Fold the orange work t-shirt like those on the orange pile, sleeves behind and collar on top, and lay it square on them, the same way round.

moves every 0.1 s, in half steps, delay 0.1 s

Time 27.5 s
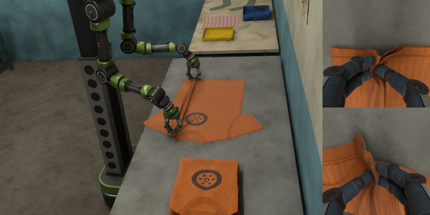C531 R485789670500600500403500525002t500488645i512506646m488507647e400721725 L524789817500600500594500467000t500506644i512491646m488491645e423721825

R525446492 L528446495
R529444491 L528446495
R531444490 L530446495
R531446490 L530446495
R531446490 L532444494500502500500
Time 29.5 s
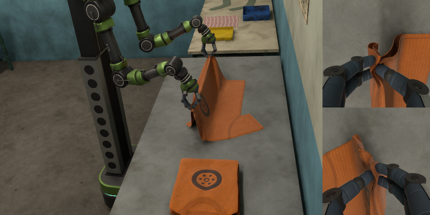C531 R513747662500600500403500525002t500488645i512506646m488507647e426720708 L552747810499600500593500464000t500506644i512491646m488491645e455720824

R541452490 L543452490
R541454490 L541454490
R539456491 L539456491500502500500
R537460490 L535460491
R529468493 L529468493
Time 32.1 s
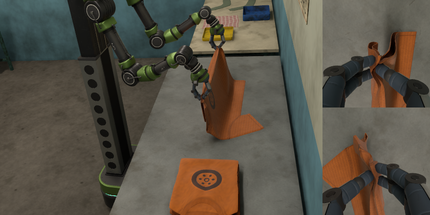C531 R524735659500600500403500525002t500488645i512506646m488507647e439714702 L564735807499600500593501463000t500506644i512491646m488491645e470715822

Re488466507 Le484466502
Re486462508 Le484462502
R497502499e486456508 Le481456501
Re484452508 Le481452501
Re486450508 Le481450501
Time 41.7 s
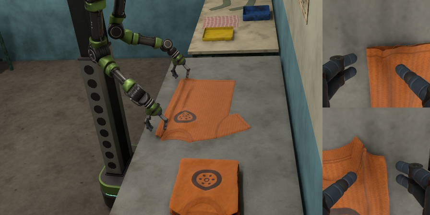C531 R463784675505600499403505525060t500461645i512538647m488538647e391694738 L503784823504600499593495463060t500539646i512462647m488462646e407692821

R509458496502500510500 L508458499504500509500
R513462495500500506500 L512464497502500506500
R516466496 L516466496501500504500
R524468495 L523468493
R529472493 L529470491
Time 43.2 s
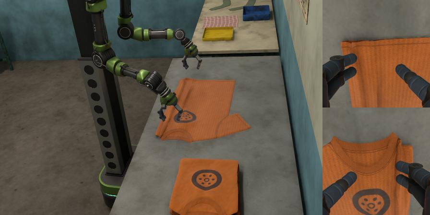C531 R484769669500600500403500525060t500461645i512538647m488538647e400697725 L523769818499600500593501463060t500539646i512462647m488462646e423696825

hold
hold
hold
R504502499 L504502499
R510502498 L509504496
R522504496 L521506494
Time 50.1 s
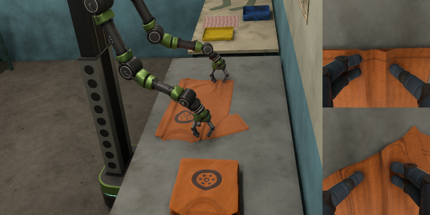C531 R524794660499600500403499524039t500473645i512529646m488529646e437707703 L565794806500600500594500466040t500528645i512471646m488470646e468707821

Rt500505500i500496500m500496500 Lt500495500i500504500m500504500
Rt500505500i500496500m500496500 Lt500496500m500504500
Rt500505500i500496500m500496500 L496508500t500496500i500504500m500504500
Rt500505500i500496500m500496500 Lt500496500m500504500
R498508501t500505500i500496500m500496500 Lt500496501i500504501m500504501
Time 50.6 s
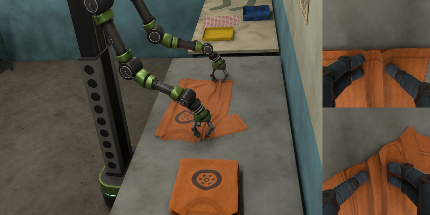C531 R524794660499600500403499524027t500480645i512524646m488525646e437707703 L565794806500600500594500466030t500522645i512475646m488475646e468707821

Rt500505500i500496501m500496501 Lt500496501m500504501
R498506501t500505500m500496501 Lt500496500i500504500m500504500
Rt500505500i500496501m500496501 L494510502t500494500i500505500m500505500
Rt500505500i500495500m500495500 Lt500494500i500505500m500506500
Rt500505500i500495500m500495500 Lt500495500i500504500
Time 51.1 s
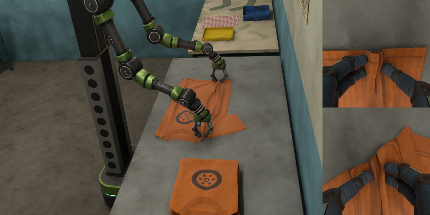C531 R524793660499600500403499524016t500487646i512519647m488520647e437707703 L565793806500600500594500466018t500515646i512481646m488480647e468707821

Rt500505500i500495500m500495500 Lt500495500i500504500m500505500
Rt500505500i500495500m500495500 Lt500495500i500504500m500505500
Rt500506500i500495500m500495500 L496508500t500495500i500504500m500505500
Rt500506499i500495500m500495500 Lt500495500i500504500m500505500
Rt500503499i500495500m500494500 Lt500495500i500504500m500505500
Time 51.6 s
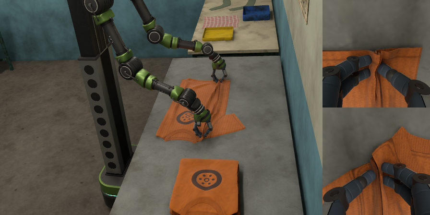C531 R524793660500600500403500524007t500492647i512515647m488516647e437707703 L565793806500600500594500466006t500509645i512486646m488486647e468707821

Rt500501499i500494500 Lt500495500i500504500m500506500
Ri500494499m500493499 Lt500499500i500505500
R498508501i500493499m500499499 Li500505500m500507499
Rt500507497i500495498m500495498 Lt500500499i500506500m500502499
R498506501t500516492i500489495m500489495 Li500506499
Rt500524487i500482492m500482492 Li500507499
R498506501t500526485i500480491m500480491 Lt500496498i500504498m500504498
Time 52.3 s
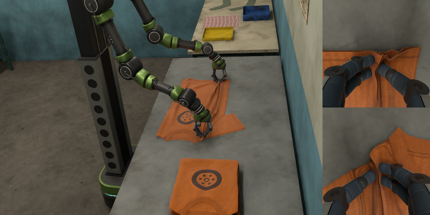C531 R524793660500600500403500524002t500492645i512511646m488512646e437707703 L565793806500600500594500466003t500509646i512491647m488488647e468707821

L496508501t500486493i500510495m500512495
Lt500478488i500517492m500518492
R498508501 Lt500475485i500520490m500521490
Lt500476486
R498506501 Lm500519491
L498508501
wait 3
R498508501
hold
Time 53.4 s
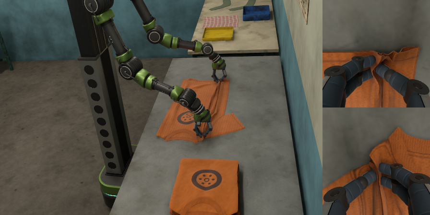C531 R524794660500600500403500524002t500492645i512511646m488512646e437707703 L565794806500600500594500466000t500506644i512492646m488491646e468707821

hold
R496506501
hold
hold
R498508501
hold
hold
hold
R498506501
hold
hold
R496508501
hold
hold
hold
R498506501
hold
R498508501
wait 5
R494500502 L494502502
R490494502 L493496503
R486482503501498502500 L489484504501502502500
R484470502501498504500i500481491 L485470506501502504500
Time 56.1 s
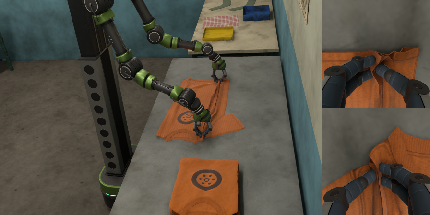C531 R523793660499600500403499524002t500492645i512511646m488512646e435707704 L564793806499600500594501466000t500506644i512492646m488491646e467708822

R477458502501498504500 L483456507502504506500
R472450505502498506500 L480448508502504506500
R467448504502498506500 L476446509503504507500
R466448507503498507500 L473446513
R464450508 L471448514501502508500
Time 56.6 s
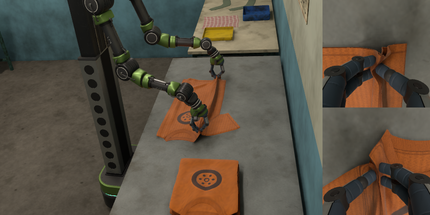C531 R518783661496600501403496522002t500493645i512511646m488512646e430709706 L560783808496600502593505464000t500506644i512492646m488491646e462709822

R462450508502498506500 L468450512
R460450507502500506500 L468450512500500506500
R460450507500500506500 L466450511502500506500
R460452507501500508500 L464452512503500507500
R461452509 L464452512
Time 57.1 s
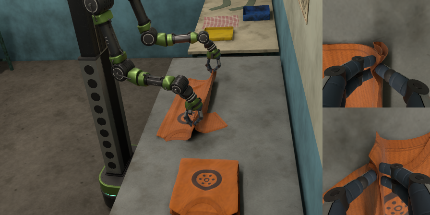C531 R511773663492600502403492522002t500493645i512511646m488512646e424711709 L554773810492600502593509463000t500506644i512492646m488491646e456710823

R459454510503500507500 L462454513501500508500
R456454509502500506500 L460452513
R456454509503500507500 L458452514500500506500
R454456509 L458454512502500506500
R455456511500500506500 L456456513502500506500
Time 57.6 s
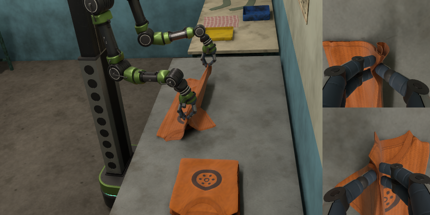C531 R503764664488599504403487521002t500493645i512511646m488512646e419711712 L546764813488599503592513463000t500506644i512492646m488491646e451711824

R453458512500500506500 L455456511503500507500
R453456512501500508500 L453458512
R451456511503500507500 L453456512501500508500
R451458511503500507500 L449458513
R449460511502500506500 L449458513500500506500
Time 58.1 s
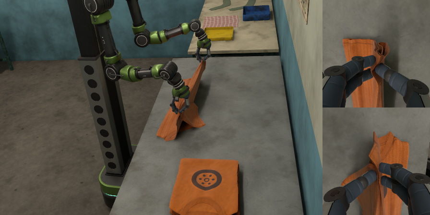C531 R493755667484599505404483521002t500493645i512511646m488512647e414712715 L537755815483599504592517464000t500506644i512492646m488491646e445712824

R449462513502500506500 L448460514502500506500
R448462514502500506500 L445462513503500507500
R448462514502500506500 L445464513503500507500
R446462515501500508500 L443466514
R444464516501500508500 L443466514500500506500
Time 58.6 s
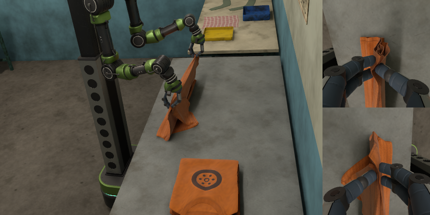C531 R483747670480598506405479521002t500493645i512511646m488512647e409712718 L527747817480598506591521464000t500506644i512492646m488491646e439712825

R442466516501500508500 L439466513500500506500
R440466517503500507500 L439468513501500508500
R442468516 L437470514503500507500
R446472515502500506500 L442474512
R453476512 L449478511502500506500
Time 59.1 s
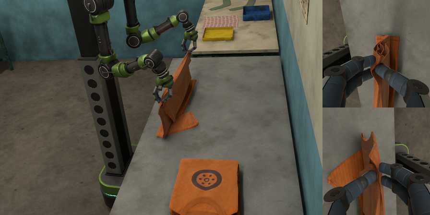C531 R472740673476597507405475521002t500493645i512511647m488512647e404712722 L515741820476597507590525464000t500506644i512492646m488491646e432712825

R461482511500500506500 L458482508
R471486507 L468488506
L480494504
hold
R496500501 L496500501
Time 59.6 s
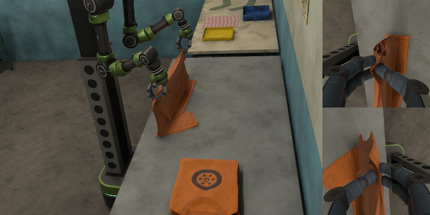C531 R467738674474596507406473521002t500493645i512511647m488512647e402712724 L509738821474596507590527464000t500506644i512492646m488491646e427712825

hold
hold
R498502501
hold
hold
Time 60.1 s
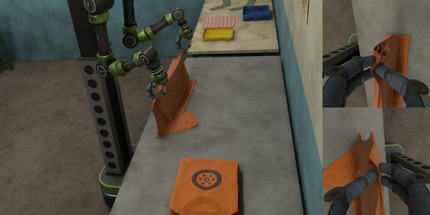C531 R466738675474596507406473521002t500493645i512511647m488512647e402712724 L509738821474596507590527464000t500506644i512492646m488491646e427712825

hold
hold
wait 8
R502496499 L500496500
R506490498 L504490500501500502500
R511484496 L510482498
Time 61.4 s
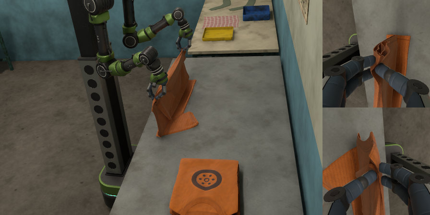C531 R467737674473596507406473521002t500493645i512511647m488512647e402712724 L509737821474596507590527464000t500506644i512492646m488491646e428712825

R516480496 L516480498
R523484493500498500500 L524482495499502503500
R529490493 L530488495
R537504490 L538500492
R543514490 L543512490
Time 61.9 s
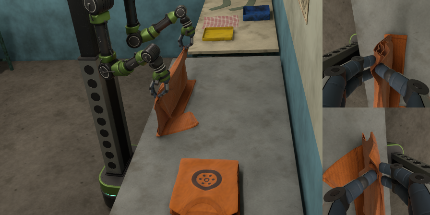C531 R471734673473596507406473520002t500493645i512511647m488512647e407712720 L514734820473596507589528464000t500506644i512492646m488491646e435712825

R545524489 L545524489
R545528489 L545530489
R541532488 L543532490
R539534489 L541534490
R537536490 L539536491
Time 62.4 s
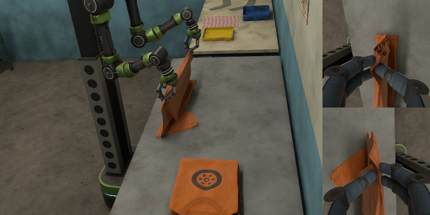C531 R480740671473596507406472520002t500493645i512511647m488512647e412712716 L523739818472596507589528464000t500506644i512492646m488491646e442712825

R535538491 L535538491
R533540491 L535540491
R531542492 L533542491
R531544492 L533544491
R531546492 L532546494
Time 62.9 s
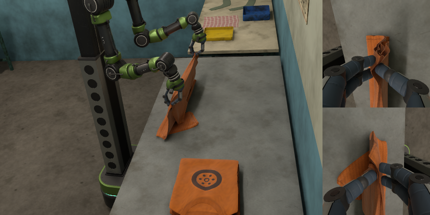C531 R487747669473596507406472520002t500493645i512511647m488512647e416712714 L530747816472596507589529464000t500506644i512492646m488491646e447712824

R531546492 L532546494
R529548493 L531548492
R529548493 L531548492
R529548493 L531548492
R529548493 L531548492
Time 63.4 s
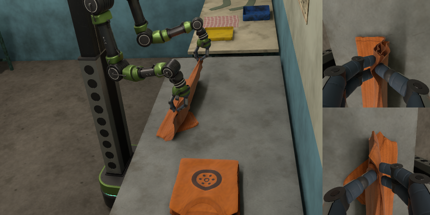C531 R494757667473596507406472520002t500493645i512511647m488512647e420711712 L537757814472596507589528464000t500506644i512492646m488491646e451711824

R529548493 L531546492
R531546492 L532544494
R531544492500500500500 L532544494
R531544492 L534544493
R532542489 L533544491
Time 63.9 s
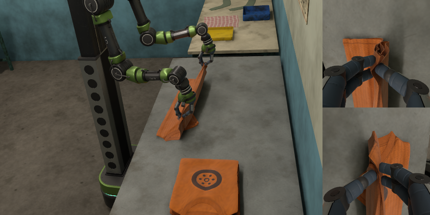C531 R500766666473596507406472520002t500493645i512511647m488512647e424710709 L543765813472596507589528464000t500506644i512492646m488491646e457710823

R531542490500500500500 L533544491500500500500
R531542492 L533542491
R531544492501500502500 L533544491
R533544491 L533542491501500502500
R533542491 L533544491
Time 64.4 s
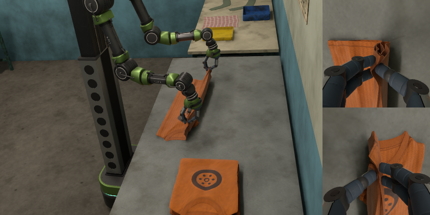C531 R507774664472596508407471520002t500493645i512511647m488512647e431709706 L550774811471596507589529464000t500506644i512492646m488491646e465708822

R533542491 L536542492
R531542492500500500500 L534542493
R531542492 L533542491500500500500
R531542492 L533542491
R531542492500500500500 L533542491
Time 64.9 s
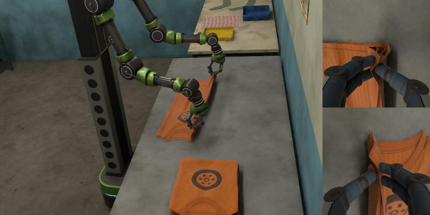C531 R513783662471595508407470520002t500493645i512511647m488512647e439706702 L557782809470595508588530464000t500506644i512492646m488491646e475705821

R531540492 L531540492500500500500
R529538493501500502500 L529538493
R526534494 L526532494500500500500
R521528494 L522528496
R516522496 L516522496
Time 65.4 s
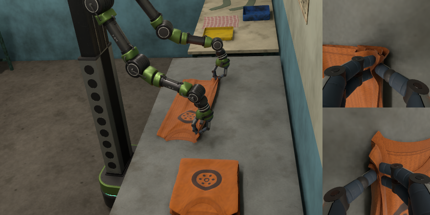C531 R519790661470595508407469520002t500493645i512511647m488512647e448701697 L563790807470595508588531464000t500506644i512492646m488491646e485700819

R510516498 L510516498500500500500
L506510500
hold
L500502500
R500500500
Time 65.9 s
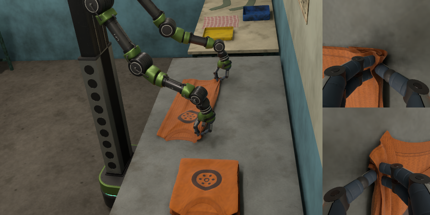C531 R521792660470595508407469520002t500493645i512511647m488512647e451699696 L565792807470595508588531464000t500506644i512492646m488491646e488698819

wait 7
Rt500523486i500482491m500481491 Lt500479488i500518491m500517492
Rt500507495i500495497m500495497 Lt500495496i500504497m500503497
Rt500478501i500520501m500519501 Lt500523502i500478501m500478501
Rt500460501i500528501m500532500 Lt500541502i500464501m500468502
Rt500459501i500536500m500534500 Lt500542501i500465501m500468501
Ri500524499 Lt500527499i500475499m500476499
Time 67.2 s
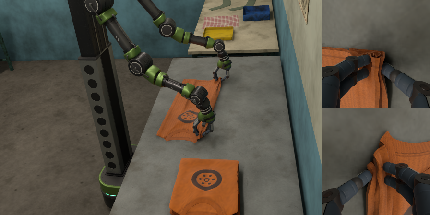C531 R521791660470595508407469520042t500471646i512530648m488532648e451699696 L565791807470595508588531464042t500529646i512469648m488470648e488698819

Rt500480499i500513499 Lt500520499i500489499
Rt500484499m500504500 Lt500515499m500494499
Rt500484499i500501500m500501500 Lt500515499m500498500
Rt500485499 Lt500514499
Rt500486499
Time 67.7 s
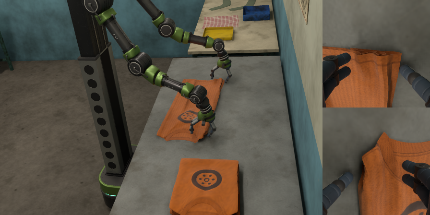C531 R521791660471595508407470520077t500453645i512548647m488548647e450700697 L565791807471595508588530464077t500547645i512453647m488452646e487698819

Lt500512500
hold
hold
Rt500490500
R500512500500500500500 L500512500500500500500
R503510501499500498500 L502510499499500498500t500509500
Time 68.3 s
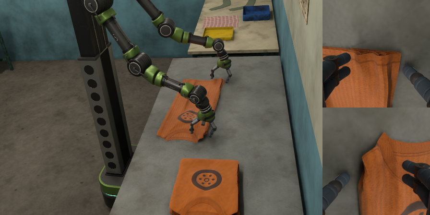C531 R521790660472596508406471520081t500449645i512548647m488548647e450700697 L565790807472596507589529464080t500550645i512453647m488452647e487698819

R504510500498500494500t500491500 L504510499498500494500
R504510500498500494500t500493500 L506510498498498494500
R504510500498500494500 L506508498499498492500t500506500
R506506500497500493500t500496500 L506506498499500492500t500505500
R508500499497500488500t500497500 L506498498497500488500t500503500
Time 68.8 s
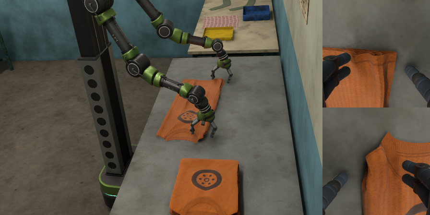C531 R523791660478597505405477521085t500446645i512548647m488548647e447702698 L567791806478597506590523464085t500555646i512453647m488452647e484700819

R506490500496500484500t500499500 L507488497496500484500t500501500
R504474499496500480500t500501501 L504470499494500479500t500498500
R500460500495500476500t500505500 L500456500494500474500t500494500
R494452502495500476500t500506500 L493448503494500474500t500493500
R493450503494500479500t500505500 L491446504495500476500
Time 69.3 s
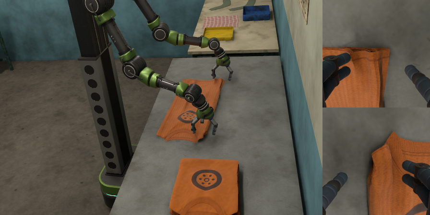C531 R524786659491600502403490521082t500448646i512548647m488548647e439706702 L568785806491600502593509463081t500551646i512453647m488452647e474705821

R491450504495500483500t500503500 L489446504495500483500
R490452502497500486500 L486450503496500489500
R488454503 L484452504
R484456504 L480456504
R481456505499500498500 L474456506
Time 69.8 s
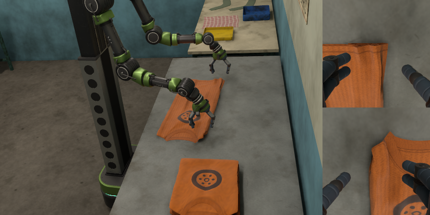C531 R522776660500600500402500522080t500451645i512548647m488548647e431709706 L566775807500600500593500463079t500549645i512453647m488452647e464708822

R476456505 L469458508
R472458506 L465458509
R469460508 L459460510
R467460509 L455462511
R462460508 L451464513
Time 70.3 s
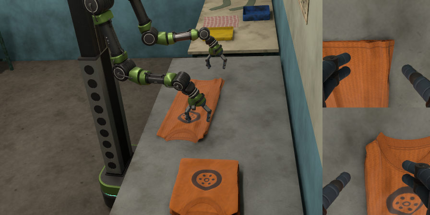C531 R517768661500600500402500522080t500451645i512548647m488548647e426710709 L559767808500600500593500463079t500549645i512453647m488452647e457710823

R461460509 L448466514
R459464510 L445468513
R464470508 L449474513
R471478507 L461482509
R483488505 L474490506
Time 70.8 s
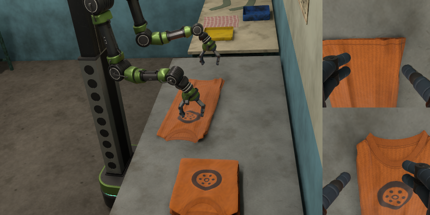C531 R510761663500600500402500522080t500451645i512548647m488548647e420711712 L549760811500600500593500463079t500549645i512453647m488452647e448712824

hold
R494500502
hold
hold
hold
R493500509500496500500 L499500492500504500500
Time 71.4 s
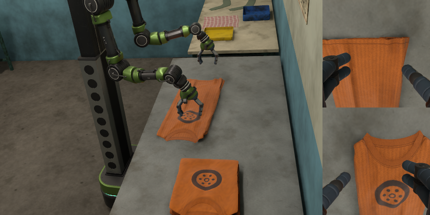C531 R509760663500600500402500522080t500451645i512548647m488548647e419711712 L548760811499600500593500463079t500549645i512453647m488452647e446712824

R488500520500492500500 L499502481499510498500
R480502536500484500500 L497502465499516498500
R472502550500478500500 L496502452500522500500
R463504564500472500500 L496504439500528500500
R458504574500468500500 L498504428500534500500
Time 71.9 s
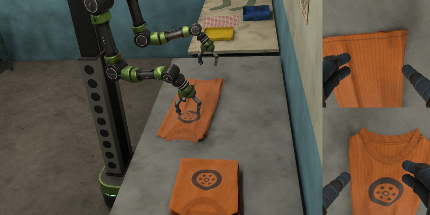C531 R506760670500600499401500511080t500451645i512548647m488548647e414712716 L548760804500600500589500454079t500549645i512453647m488452647e447712824

R457506581502464499500 L495506422500538500500
R457506583502462499500 L495506420500538500500
R458508581502462499500 L495508420499540498500
R460510580500460500500 L495508422499538498500
R464510578500462500500 L494510425499540498500
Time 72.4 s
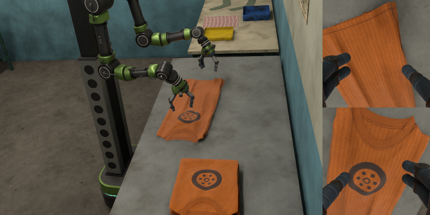C531 R498761686500600500401500486080t500451645i512548647m488548647e403712721 L547761789500600500573500432079t500549645i512453647m488452647e451711822

R466512578500462500500 L492512426498538501500
R470512576503462501500 L492514426498540501500
R473514575502462499500 L493514428498538501500
R475516574502460499500 L492516430500538500500
R477516573500462500500 L492514430499538498500
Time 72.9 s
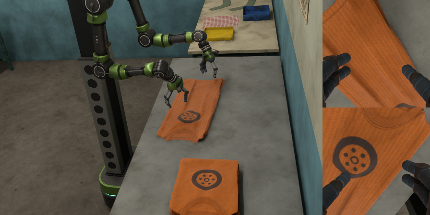C531 R492763701500600500408500460080t500451645i512548647m488548647e395711724 L546764774500600500553500415079t500549645i512453647m488452647e456710819

R480516570500462500500 L491516433500540500500
R485516570500462500500 L489518433498540501500
R488518567503462501500 L490518435498540501500
R489520566503460501500 L488520436498538501500
R493520565503462501500 L489520438499538498500
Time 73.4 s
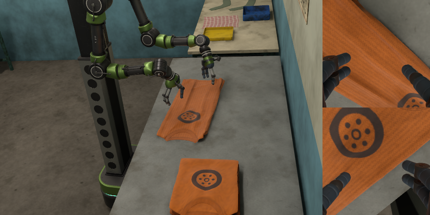C531 R489767715500600500422500438080t500451645i512548647m488548647e391710722 L544767761500600500528500404079t500549645i512453647m488452647e461709814

R497522563500462500500 L487522439499538498500
R501522562500462500500 L487522439499538498500
R504522561502462499500 L486524441500538500500
R505526558502464499500 L484526442500534500500
R509530557502466499500 L484532444498532501500
